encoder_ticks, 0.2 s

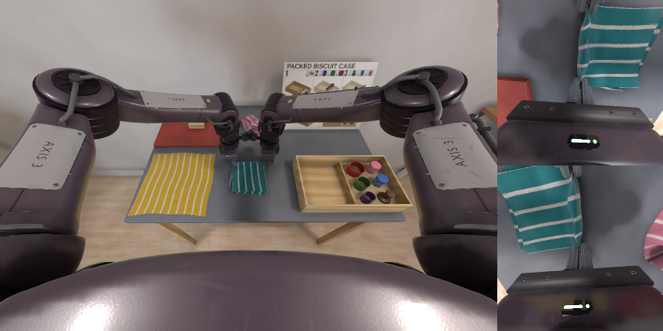R joints 97 14 -122 78 -57 14 65, 537 -63 37, 0 7 -100, 100 1 0, 3. L joints 96 14 -120 78 -59 13 66, 535 58 39, 0 -7 -100, -100 -1 0, 3. Torso joints 725. Base. Head 0 56. Camera 129 0 624, 55 0 -83, 0 -100 0
3149,2210,660,2936,1396,2205,2793,3,3141,2210,680,2936,1379,2192,2804,3,725,0,0,2048,2048,2686

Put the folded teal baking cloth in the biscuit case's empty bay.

3174,2236,678,2994,1375,2197,2815,4,3164,2234,697,2991,1358,2185,2827,4,725,0,0,2048,2048,2686
